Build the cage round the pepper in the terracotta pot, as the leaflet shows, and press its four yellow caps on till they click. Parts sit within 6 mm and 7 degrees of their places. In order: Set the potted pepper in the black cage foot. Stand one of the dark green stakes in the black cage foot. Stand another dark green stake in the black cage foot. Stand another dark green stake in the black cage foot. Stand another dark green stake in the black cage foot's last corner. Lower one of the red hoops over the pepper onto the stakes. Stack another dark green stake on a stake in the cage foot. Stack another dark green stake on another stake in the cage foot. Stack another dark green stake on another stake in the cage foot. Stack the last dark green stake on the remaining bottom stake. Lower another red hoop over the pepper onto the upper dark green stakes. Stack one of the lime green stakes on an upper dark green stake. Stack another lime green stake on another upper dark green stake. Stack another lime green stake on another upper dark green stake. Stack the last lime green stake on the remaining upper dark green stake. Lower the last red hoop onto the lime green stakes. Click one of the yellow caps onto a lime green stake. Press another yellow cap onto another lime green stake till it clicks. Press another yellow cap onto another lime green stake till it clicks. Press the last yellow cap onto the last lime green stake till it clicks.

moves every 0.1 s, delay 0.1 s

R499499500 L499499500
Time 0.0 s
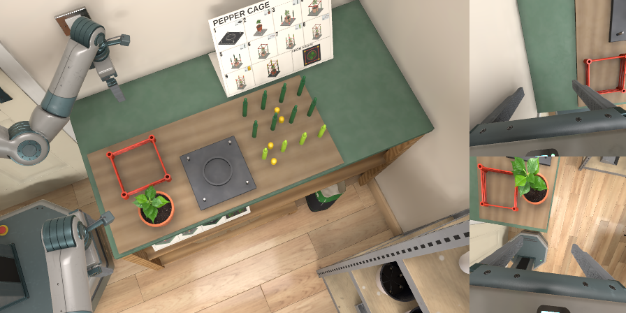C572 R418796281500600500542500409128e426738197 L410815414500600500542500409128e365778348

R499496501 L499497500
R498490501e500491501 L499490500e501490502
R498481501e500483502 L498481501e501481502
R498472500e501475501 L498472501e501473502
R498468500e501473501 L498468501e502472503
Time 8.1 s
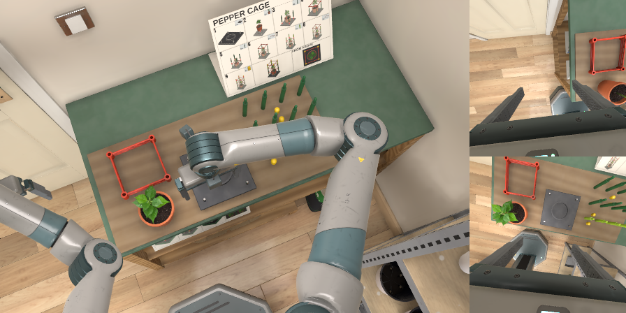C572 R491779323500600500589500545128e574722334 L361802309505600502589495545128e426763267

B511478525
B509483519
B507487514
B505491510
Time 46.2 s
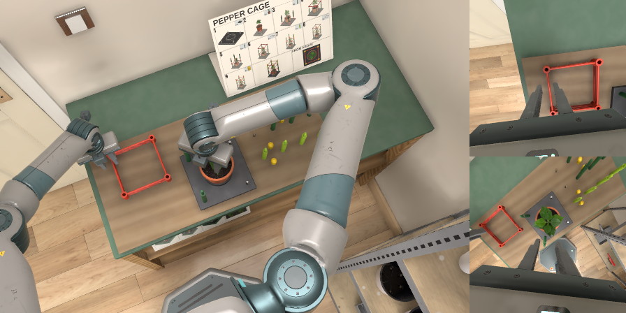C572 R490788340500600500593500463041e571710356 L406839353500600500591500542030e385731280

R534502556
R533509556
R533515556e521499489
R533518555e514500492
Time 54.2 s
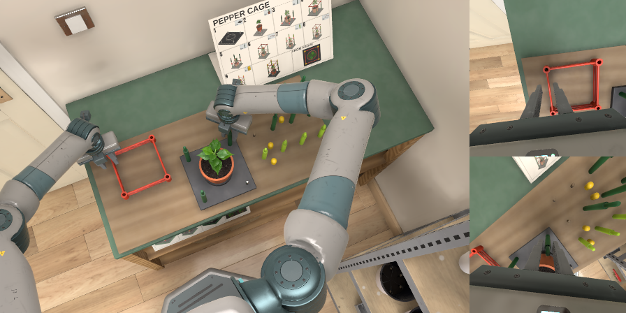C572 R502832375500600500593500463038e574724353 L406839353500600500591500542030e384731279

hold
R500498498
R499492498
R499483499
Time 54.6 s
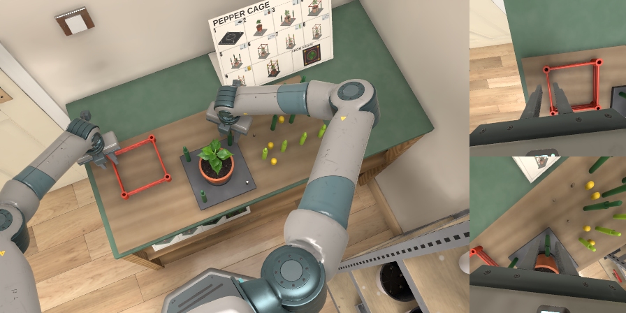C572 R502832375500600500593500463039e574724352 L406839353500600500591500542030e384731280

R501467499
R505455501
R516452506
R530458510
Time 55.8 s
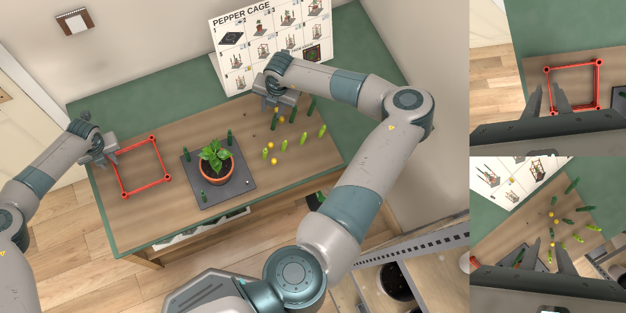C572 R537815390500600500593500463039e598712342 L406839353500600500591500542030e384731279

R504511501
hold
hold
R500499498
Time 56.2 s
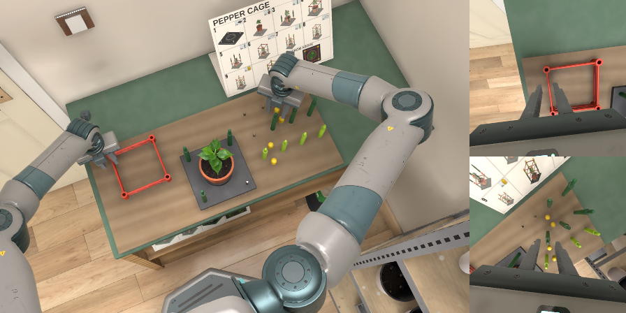C572 R539819391500600500593500463039e598713342 L406839353500600500591500542030e384731279

hold
hold
hold
R500507499
R500517499500499500500
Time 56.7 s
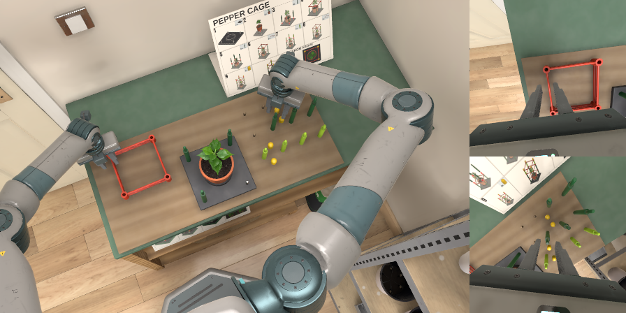C572 R539819391500600500593500463039e598713341 L406839353500600500591500542030e384731279

R500531498
R499537498
R499533498
R500523499
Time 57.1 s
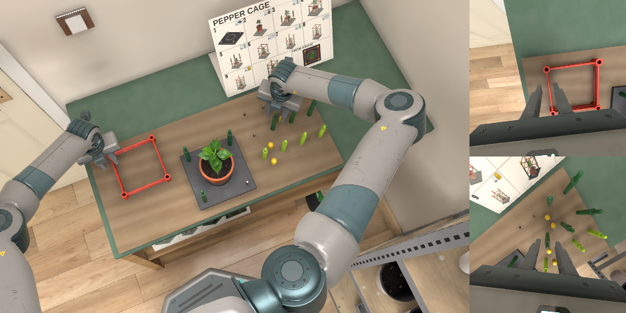C572 R539827391500600500593500463039e595717343 L406839353500600500591500542030e384731279

R500511499
hold
hold
R499498498500500500462
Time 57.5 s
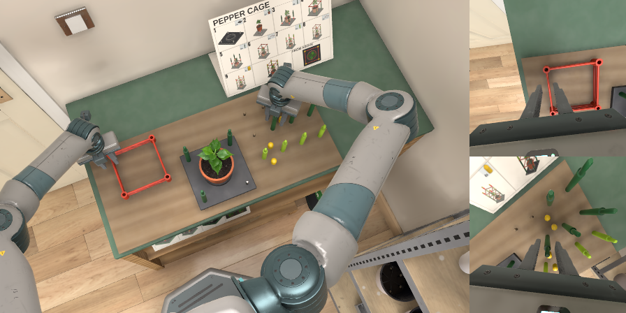C572 R539835391500600500593500463039e593720344 L406839353500600500591500542030e384731279

hold
hold
hold
R500498499
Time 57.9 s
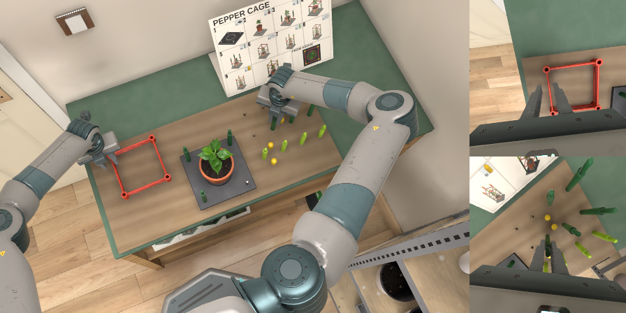C572 R539835391500600500593500463015e593720344 L406839353500600500591500542030e384731279

R500491499
R500482498
R499470497e507485498
R498462494500501500500
R494457485500507500500
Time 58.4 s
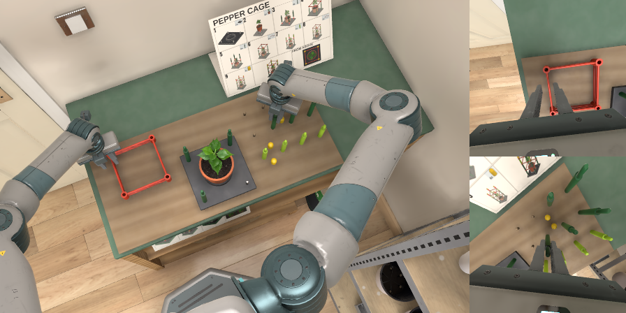C572 R539831391500600500593500463015e595717343 L406839353500600500591500542030e384731279

R490457476500513500500
R487464471500518500500
R487471471499520500500
R487478470499521500500
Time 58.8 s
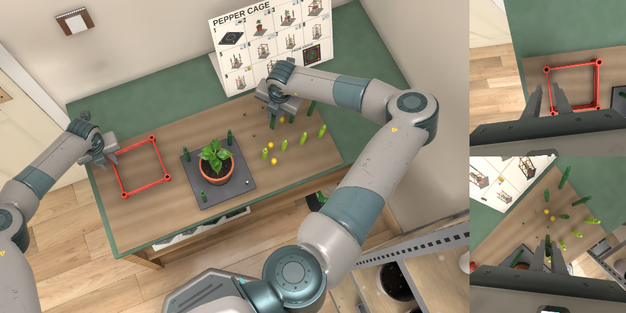C572 R536815384500600501587501451015e601711340 L406839353500600500591500542030e384731279

R486481470499521500500
R486484468500522500500
R485487467500522500500
R486490465500522500500
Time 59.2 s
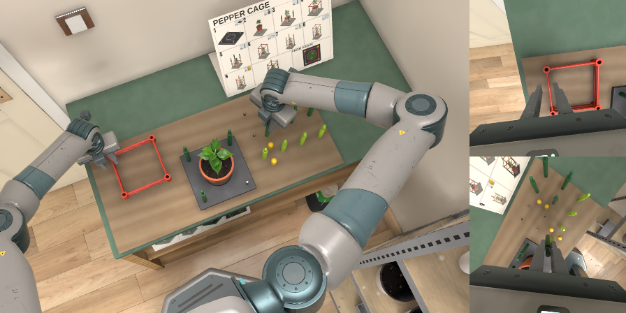C572 R532808374500600501571500430015e603710338 L406839353500600500591500542030e384731280

R485493465499522500500
R485495465499522501500
R484498465499522501500
R484502465500522500500
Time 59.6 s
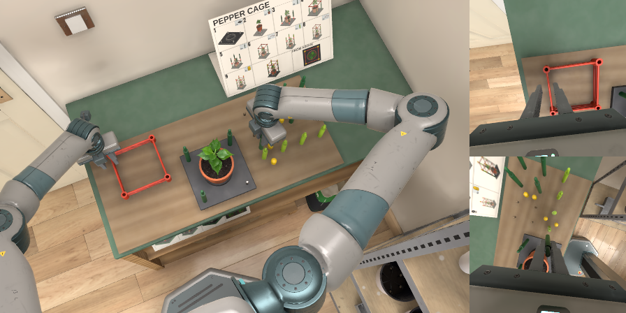C572 R527806362500600500549500413015e603710338 L406839353500600500591500542030e384731280

R484506465500521500500e489506508
R483514462500520500500
R483520462500517500500
R486526468499511500500
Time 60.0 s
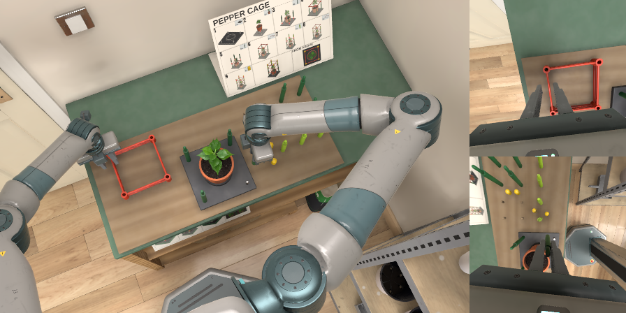C572 R521808349500600501525500403015e601712340 L406839353500600500591500542030e384731280

R491526479
R496521489500502501500
R499514495
R500507498
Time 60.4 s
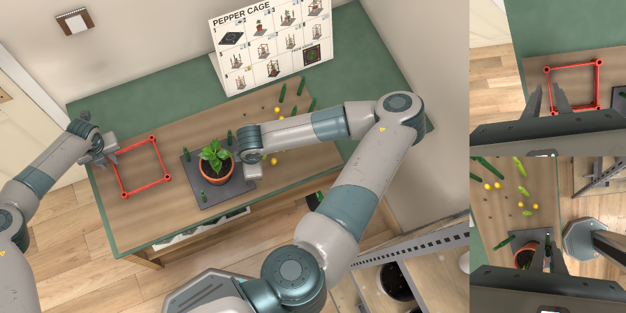C572 R517817341500600500515500401015e596718342 L406839353500600500591500542030e384731280

R500503499500500500500
R499501499
hold
hold
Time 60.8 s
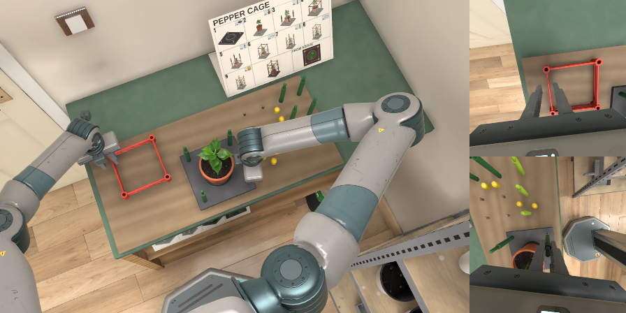C572 R517820341500600500515500401015e596719342 L406838353500600500591500542030e384731280

R500499498
hold
hold
hold
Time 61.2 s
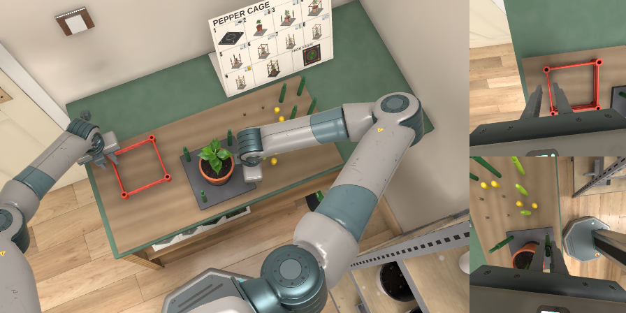C572 R517820340500600500515500401015e596719342 L406839353500600500591500542030e384731280

R500505498
R500511498
R500516498
R499516499
R499514499
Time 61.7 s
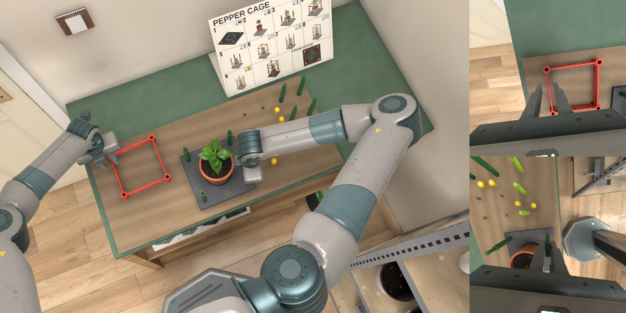C572 R518823340500600500515500401015e595721342 L406839353500600500591500542030e384731280

R500511498
R500506498
R500503498
hold
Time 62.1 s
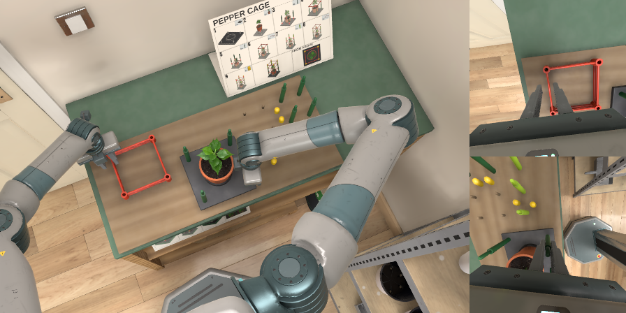C572 R517828340500600500515500401015e594723342 L406839353500600500591500542030e384731280

hold
hold
L500505498
L500511498500501500500
L501518497
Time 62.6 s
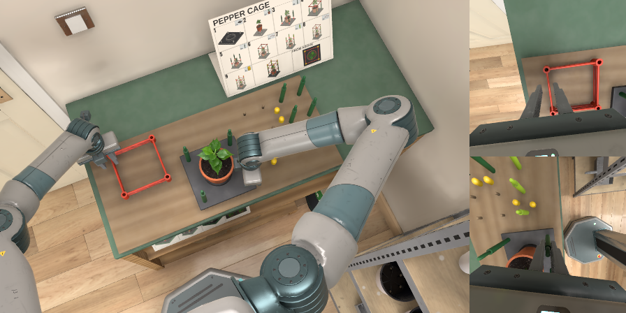C572 R517828340500600500515500401015e594723343 L406839353500600500591500542030e385732280

L501521497
R500502498 L501520498
R500506498 L500515498
R500509498e494503503 L500507499
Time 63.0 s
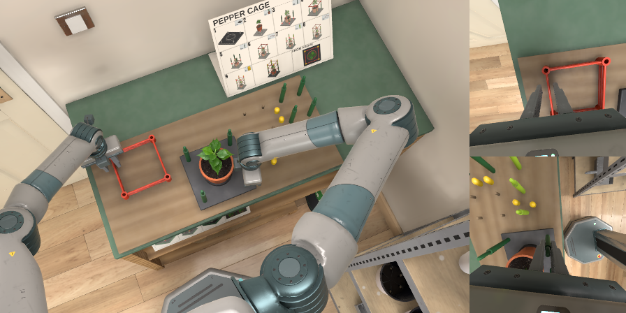C572 R517828340500600500515500401015e594723343 L406845352500600499591500541030e389737279

R500509498e494503503
R500506498e494502503
hold
hold
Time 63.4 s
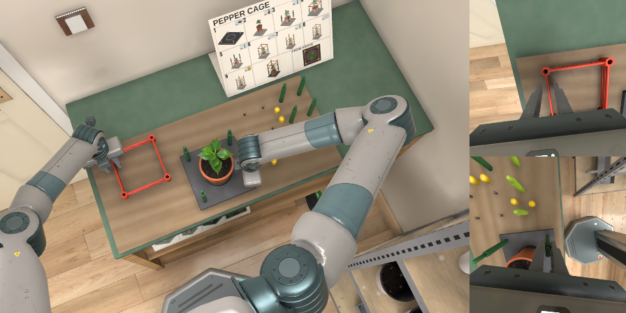C572 R517832340500600500515500401015e592724343 L406849352500600500591500541030e390739279

R500500498500500500524 L500499498500500500470
hold
R500499499
hold
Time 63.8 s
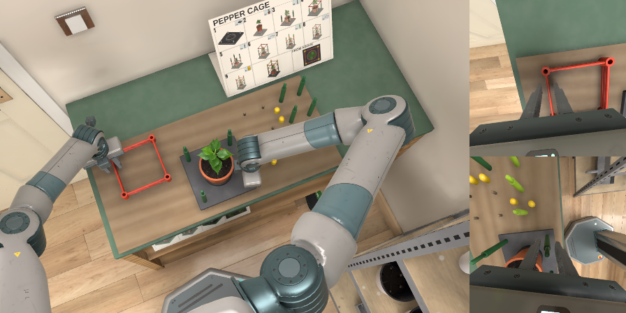C572 R517832340500600500515500401039e592724343 L406849352500600500591500541030e390739279

hold
hold
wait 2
R500498499 L500497498
R500491499 L500491498
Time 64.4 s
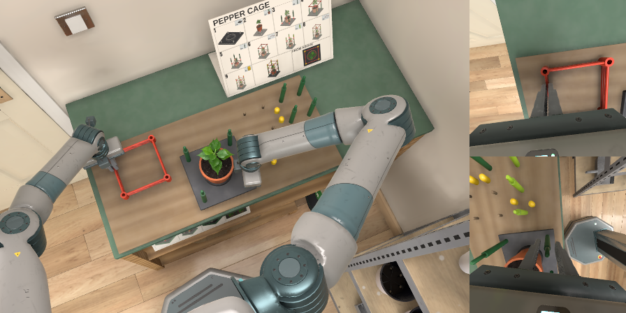C572 R517832340500600500515500401039e592724343 L406849352500600500591500541005e390739279

R500480499 L500481498
R501463501 L503465495e482474501
R502450506 L507451491e476463501
R508449521 L511441488e475456501
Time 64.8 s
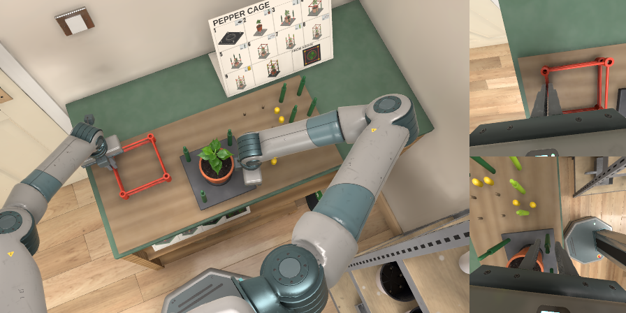C572 R518826341500600500515500401039e594722343 L407843352500600500591500541005e386735279

R515457536 L516439486e478457498
R520470549 L522439486e484459499
R523481556 L526441487e491461502
R524490560 L531443488e497462503
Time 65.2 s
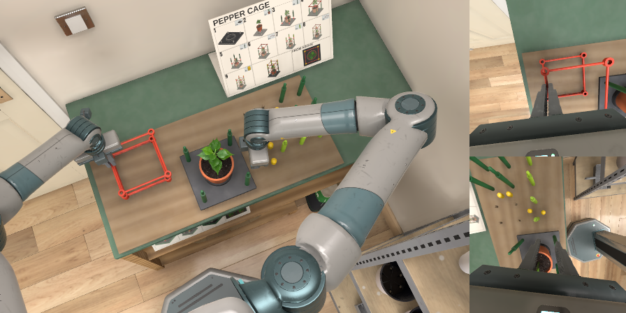C572 R522810352500600500515500401039e601713340 L412822348500600501591500541005e377718279

R525495561 L535445488499501499500e502465505
R524499560 L540448490e509468508
R524501560 L544453491
R524503561 L550459495
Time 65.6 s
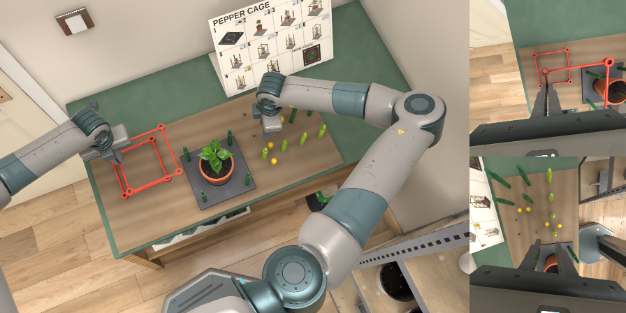C572 R531808374499600499515499401039e602710339 L424802345500600501592500540005e376704280

R525504561 L555465497
R525507560 L559474500
R524509559 L561481503500501500500e545491521
R523512557 L562492506
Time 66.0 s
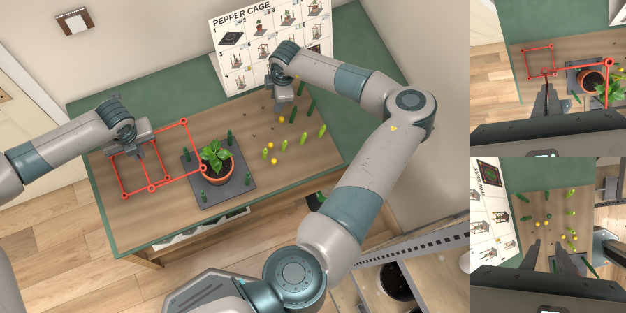C572 R539810397499600499515499401039e597711342 L443790344500600500592500540005e386697286

R520515551 L561501509
R514518535 L556514509
R507518517 L546524509
R502512504 L529537505
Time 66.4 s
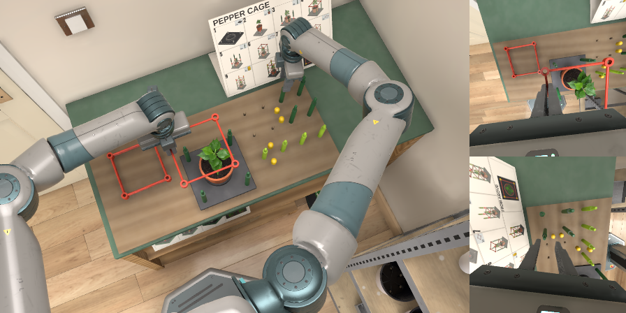C572 R546815414499600499515499401039e588716348 L463789347500600499592500539005e404699293

L513544501e523531504
Re495499503 L502545499
R499499498 L498540498
L498529498
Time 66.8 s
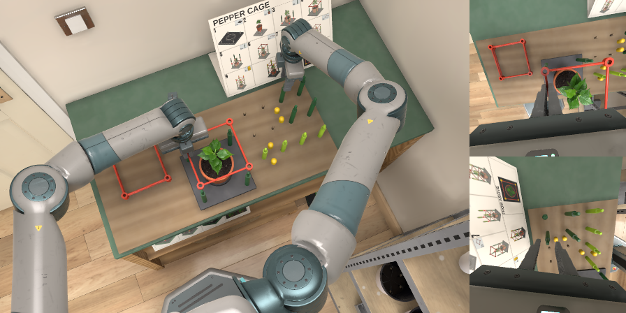C572 R547819417500600500515500401039e586717348 L473804350500600499592500539005e413709295

L500518499
L500508499
L500504498
hold
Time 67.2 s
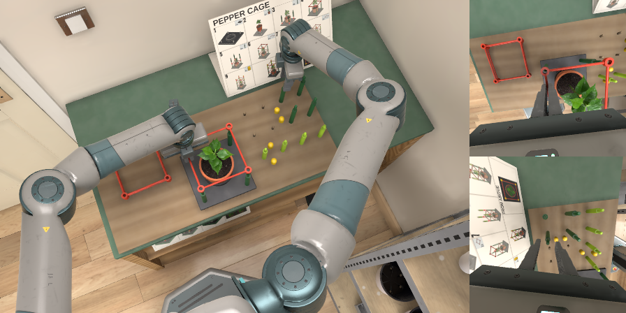C572 R547819417500600500515500401039e586717349 L472813350500600500592500539005e414715294

L500501498
hold
hold
hold
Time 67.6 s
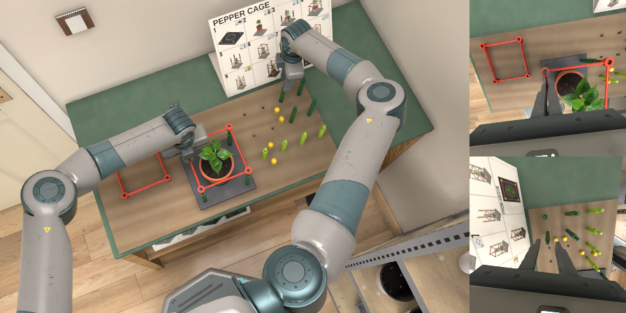C572 R547819417500600500515500401039e586717349 L472814350500600500592500539005e414715294

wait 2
L499503498
L499507497
L499511497
L499511498
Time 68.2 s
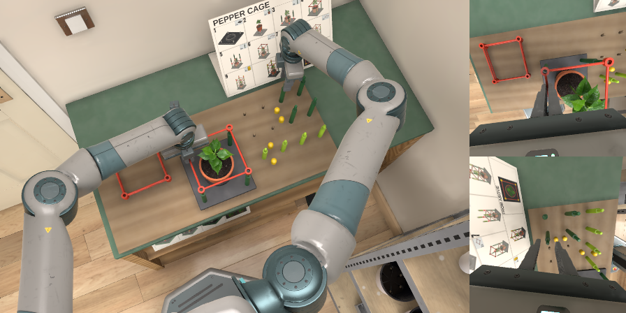C572 R547819417500600500515500401039e586717349 L472815349500600500592500539005e415716294

L500511498
L500509498
L500506498
L499502498
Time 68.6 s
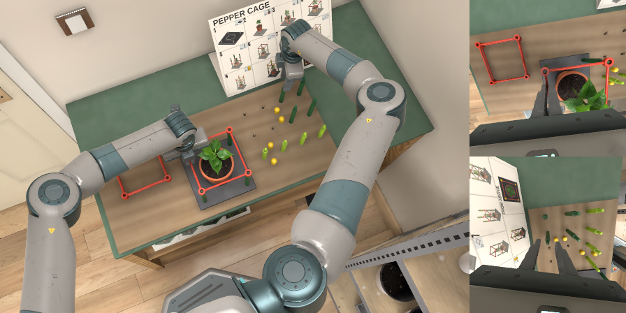C572 R547819417500600500515500401039e586717349 L473819349500600500592500539005e415719294

hold
hold
hold
R500507499
R499517499 L500499498
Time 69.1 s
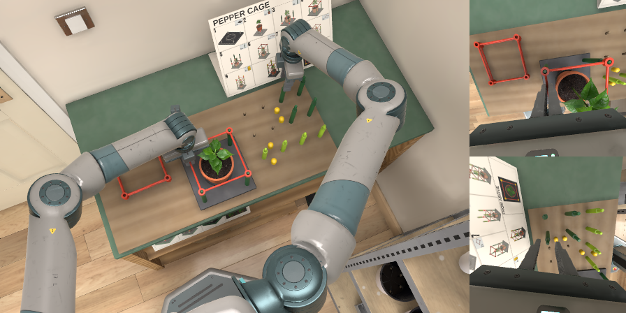C572 R547819417500600500515500401039e586717349 L472820349500600500592500539005e415720294

R499530498 L500504498
R499537498 L500510498
R500533498 L499514499
R500523498 L499513499
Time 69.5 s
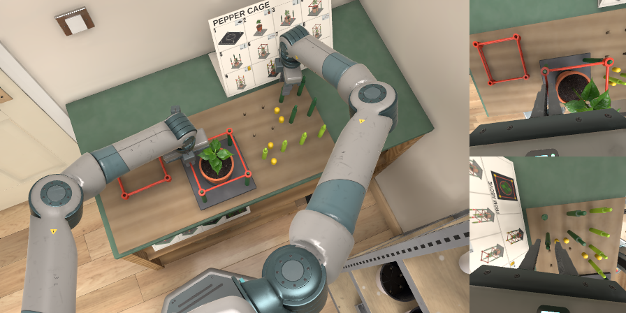C572 R547829417500600500515500401039e582722349 L472822349500600500592500539005e416721294

R500510498 L500508498
hold
R500499498 L500500498
R500499498500500500462 L499499499500500500513
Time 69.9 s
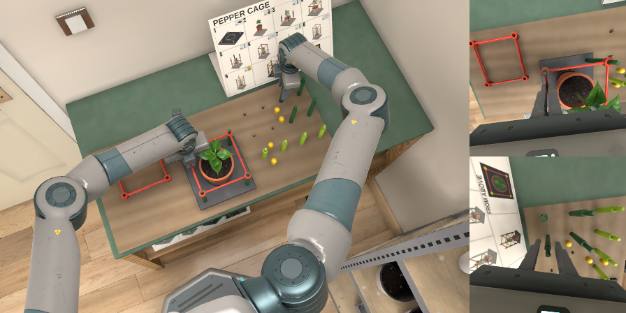C572 R547835417500600500515500401039e580725350 L472826349500600500592500539005e417724293

hold
hold
hold
R500497498 L500498498
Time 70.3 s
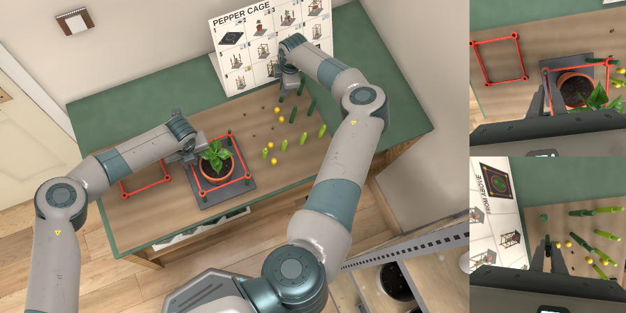C572 R547835417500600500515500401015e580725350 L472826349500600500592500539017e417724293

R500490498 L500491498e501493501
R499480498 L500481498e500487503
R497469497 L500465499e495477503
R492462493 L498454498e491471503
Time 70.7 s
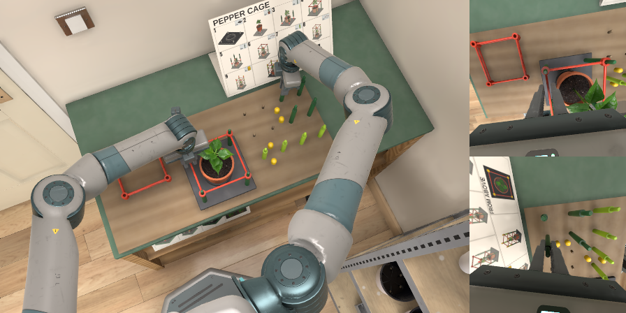C572 R547831417500600500515500401015e581724350 L472822349500600500592500539018e416722294

R479460484 L489455499
R465461474 L477466499
R455464467 L460486501
R451466464 L447502501500499500500
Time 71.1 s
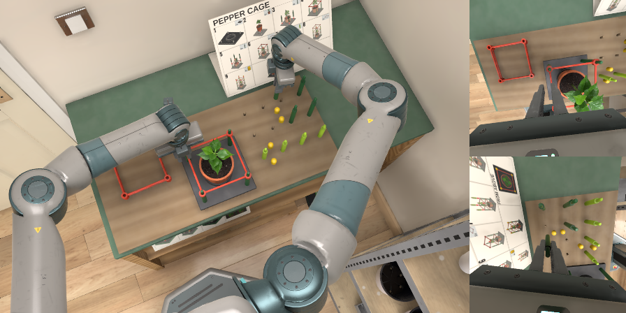C572 R539818411500600501515501401015e586717348 L468808350500600500592500539018e410711294

R450469463 L440515501e467508490
R449470463 L440520501
R449472463 L441523502
R450472463e482492511 L442525502
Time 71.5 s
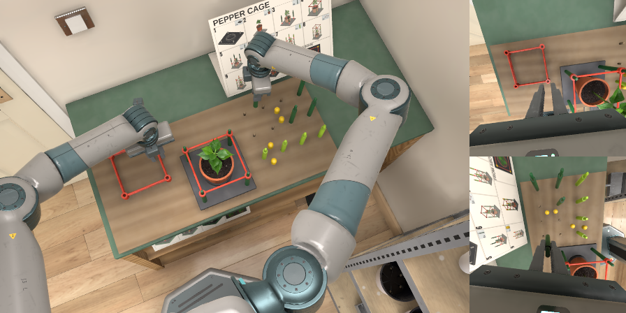C572 R521807398500600501515501401015e587713349 L447813350500600500592500540018e397712290

R449473462 L443526502
R448474462 L443528501500499500512
R448475461 L444529501e484520487
R448476461 L445531501e489522489
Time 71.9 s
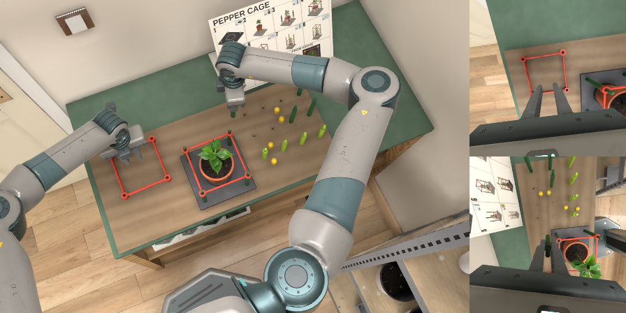C572 R505799387500600500515500401015e581710352 L429822351500600500592500540028e388719285

R448476462 L449534502e495524490
R448478462 L456536500
R447480461 L471531500
R448484461 L486524499501500501500
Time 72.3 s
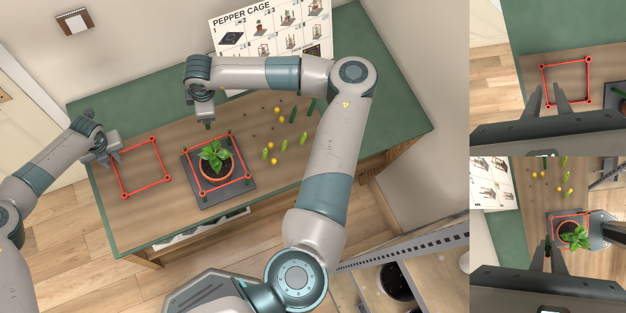C572 R484790372500600500515500401015e569709357 L408836352501600499591500541030e384727281

R456495467 L496514499
R467506475500500500500
R481512485
R492512493e487504502
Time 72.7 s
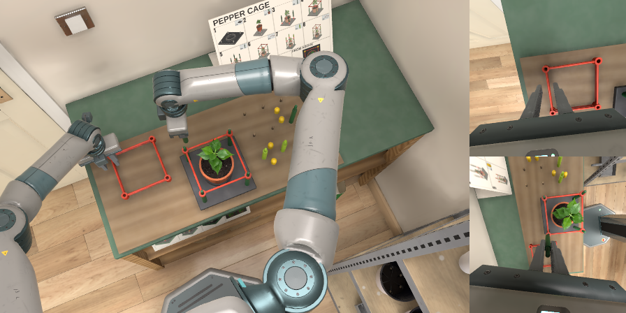C572 R470788362500600500515500401015e554710361 L406841352500600500591500541030e386733280

R498508498e494501501
R500504498e497503500
R500501498e497502500
R500501498e498502500
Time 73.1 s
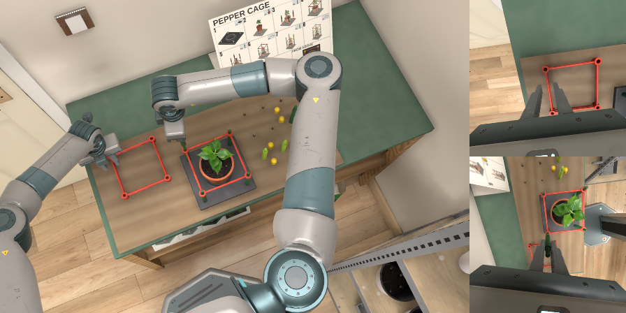C572 R468792360500600500515500401015e552711361 L406841352500600500591500541030e385732280

hold
hold
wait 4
L501498498
hold
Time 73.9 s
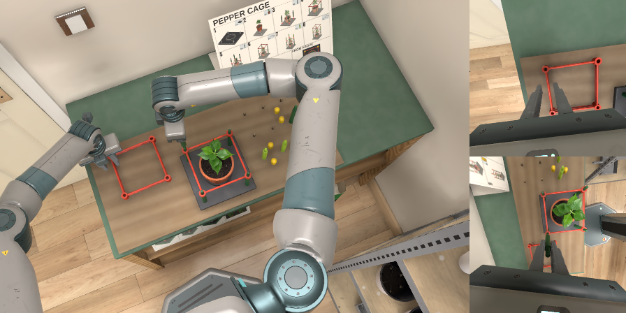C572 R468793360500600500515500401015e552711361 L406841352500600500591500541030e386732280

hold
hold
R499504498
R499510498
R499515498
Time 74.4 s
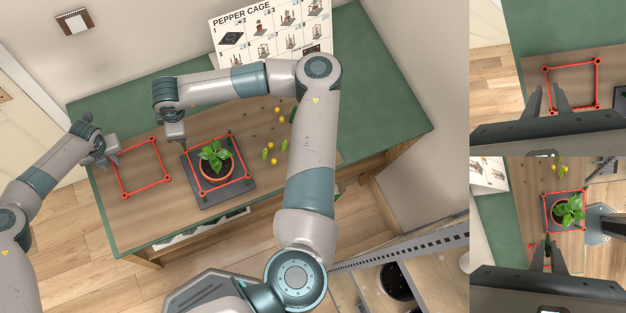C572 R468794360500600500515500401015e552711361 L407841352500600500591500541030e385732280

R500516499
R500515499
R500512499
hold
